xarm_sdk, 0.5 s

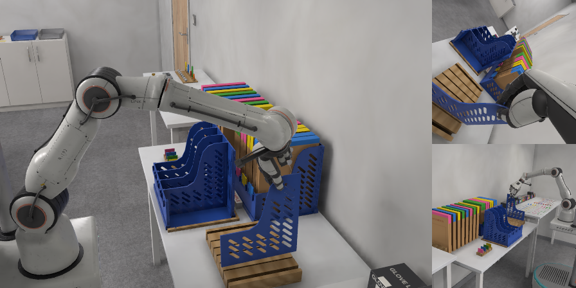R 718 -33 334, 39 1 -92, 3 100 2, 0, tips 21 57 176, 34 76 178, 9 77 177, -14 59 80, -31 59 73. Base. Camera 229 -1006 958, 26 87 -42, 96 -29 0
arm.set_servo_cartesian([717.6, -33.2, 333.7, 178.5, 23.1, 177.8])
arm.set_gripper_position(0)
arm.move_thumb(21.4, 57.1, 176.5)
arm.move_index(34.3, 76.4, 178.0)
arm.move_middle(8.7, 77.3, 177.3)
arm.move_ring(-14.0, 59.2, 80.3)
arm.move_little(-30.9, 59.3, 72.8)
base.move(0.0, 0.0, 0.0)

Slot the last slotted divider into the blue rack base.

arm.set_servo_cartesian([673.2, 42.6, 385.9, 178.0, 24.8, 178.0])
arm.move_thumb(23.5, 77.5, 168.9)
arm.move_index(31.4, 66.8, 174.1)
arm.move_middle(8.1, 68.3, 172.8)
arm.move_ring(-14.2, 61.5, 79.2)
arm.move_little(-30.6, 59.6, 72.5)
base.move(0.0, -0.1, 0.0)
